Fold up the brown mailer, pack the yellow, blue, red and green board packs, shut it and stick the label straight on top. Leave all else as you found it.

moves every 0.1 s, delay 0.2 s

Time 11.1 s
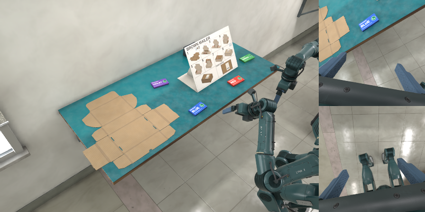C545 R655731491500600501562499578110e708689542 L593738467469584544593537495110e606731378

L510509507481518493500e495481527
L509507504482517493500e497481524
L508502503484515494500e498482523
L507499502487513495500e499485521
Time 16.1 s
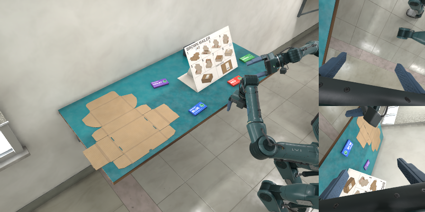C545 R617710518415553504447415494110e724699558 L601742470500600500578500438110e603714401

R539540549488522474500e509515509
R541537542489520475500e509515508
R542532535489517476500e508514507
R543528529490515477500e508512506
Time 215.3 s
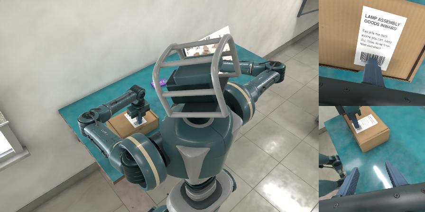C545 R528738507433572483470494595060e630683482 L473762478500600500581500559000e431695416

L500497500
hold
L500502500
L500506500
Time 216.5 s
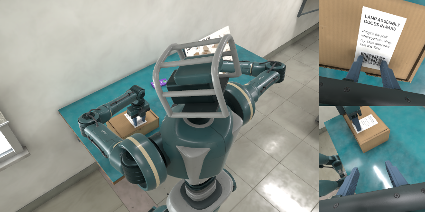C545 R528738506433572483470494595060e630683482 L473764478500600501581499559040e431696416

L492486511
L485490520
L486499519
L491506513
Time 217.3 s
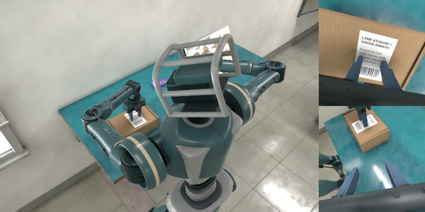C545 R528737506433572483470494595060e630683482 L467763485500600500581500559039e435695419

hold
L499506500
L499498500
L498490502
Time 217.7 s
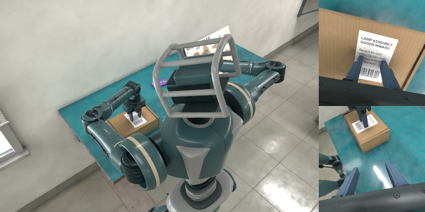C545 R528738506433572483470494595060e630683482 L467763485500600501581499559040e434696419

L492487511
L486491520
L486499519
L491506513
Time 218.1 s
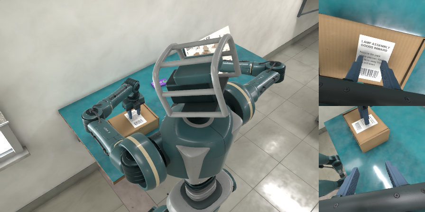C545 R528738506433572483470494595060e630683482 L464760489500600500581500559040e436694421

L496513506
L498515502
L499511500e501502500
hold
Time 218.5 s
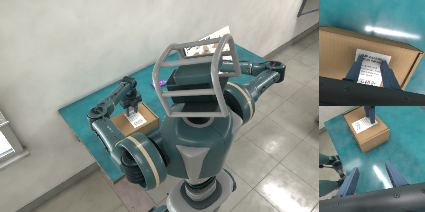C545 R528737506433572483470494595060e630683482 L462763493500600500581500559040e439696423

hold
L499504499
L499485499
L497464497
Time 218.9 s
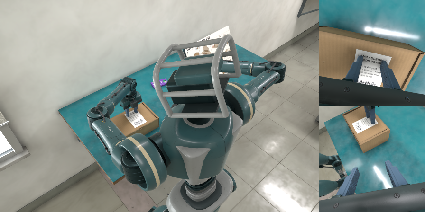C545 R528738506433572483470494595060e630683482 L462763493500600501581499559040e439695423

L490453487
L481460473
L473473463e462482467
L469482457
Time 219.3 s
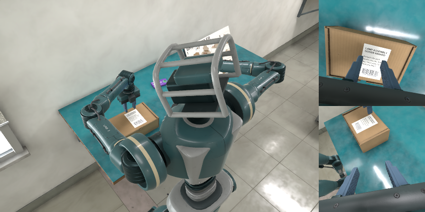C545 R528738506433572483470494595060e630683482 L458747488500600500581500559040e431688418

L468487454
L468488453
L468488453
L470488457499500499500
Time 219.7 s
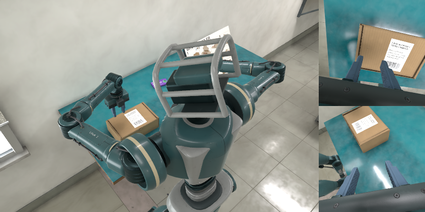C545 R528738506433572483470494595060e630683482 L445741469499600501581500559040e416684400

L481493472
hold
L500500499
hold
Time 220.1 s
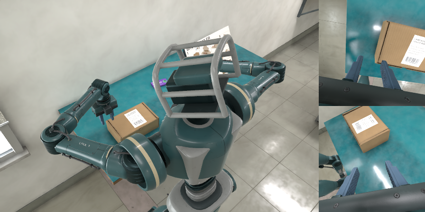C545 R528738506433572483470494595060e630683482 L436738457500600500581500559040e410682388

hold
hold
hold
hold
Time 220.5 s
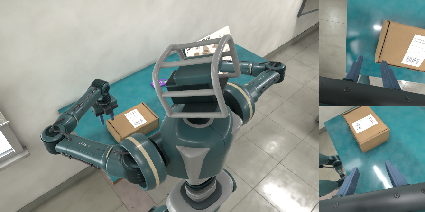C545 R528738506433572483470494595060e630683482 L436738457500600500581500559040e409682388

hold
hold
hold
hold
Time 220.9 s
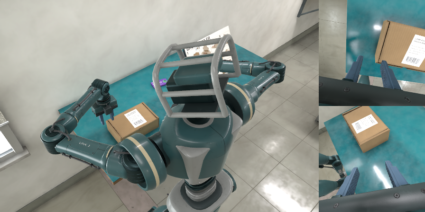C545 R528738506433572483470494595060e630683482 L436738458500600500581500559040e409682388

hold
hold
hold
hold
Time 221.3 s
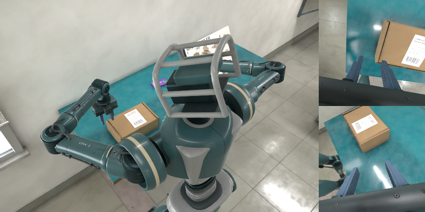C545 R528738506433572483470494595060e630683482 L436738458500600500581500559040e409682388

done
